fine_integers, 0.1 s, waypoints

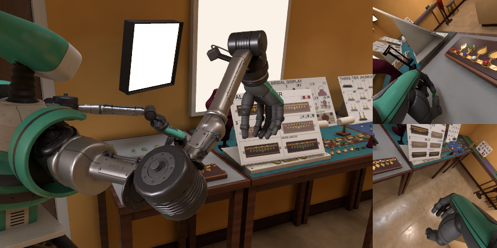R 419 -442 338, -19 0 -98, 98 0 -19, 36, tips 15 21 124, 21 72 125, 4 72 125, -12 73 122, -27 75 109. L 682 91 33, 5 -3 -100, -83 55 -6, 2, tips 18 -33 106, 18 -58 108, 7 -44 68, -10 -41 60, -21 -40 55. Base. Camera -219 -862 600, 67 68 -31, 71 -70 2
41931,-44190,33791,-21189,-21291,2037,3645,1550,2085,12409,2111,7237,12545,448,7224,12505,-1213,7291,12201,-2719,7482,10937,68154,9071,3298,-14705,27406,-844,242,1763,-3341,10611,1829,-5756,10841,673,-4409,6754,-961,-4102,5997,-2133,-4037,5452,0,0,0

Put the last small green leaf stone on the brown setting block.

41942,-44225,33758,-21224,-21320,1999,3697,1544,2046,12400,2087,7296,12519,451,7228,12502,-1210,7296,12199,-2824,7491,10938,68111,2784,4241,-18070,25245,-758,92,1777,-3491,10509,1929,-5305,10590,673,-4409,6604,-969,-4116,5969,-2130,-4035,5350,21,32,-10
